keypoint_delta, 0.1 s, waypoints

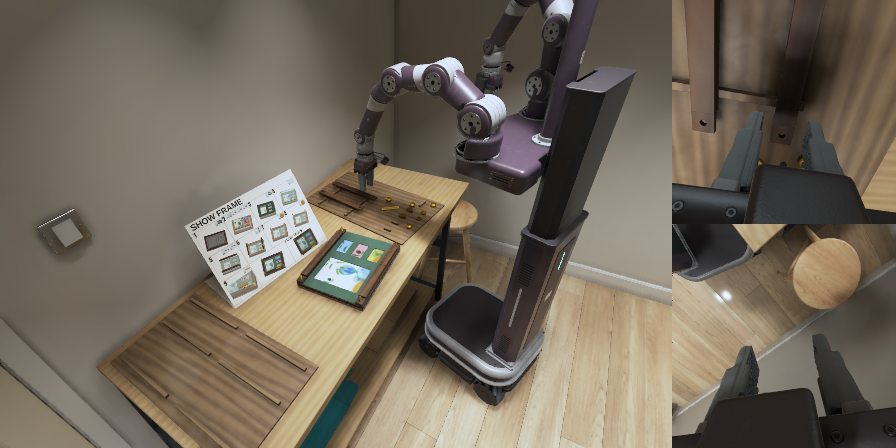R 561 553 1470, -1 100 0, -49 -1 87, 50. L 55 787 1305, -1 100 0, 68 1 73, 37. Base. Camera 870, -6 60 80, 100 9 0

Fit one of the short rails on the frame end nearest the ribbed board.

R499500499 L501504502501500502501501501 B500499500
